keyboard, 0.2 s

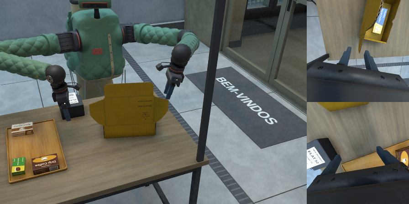R -393 901 1309, 14 99 4, 22 1 -98, 108. L 82 788 1303, -26 96 -5, -12 2 99, 40. Base. Camera 1036, 1 54 84, 100 -2 0

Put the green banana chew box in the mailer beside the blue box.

R> a34 f4 s51 q1 l2 L> d1 f1 s1
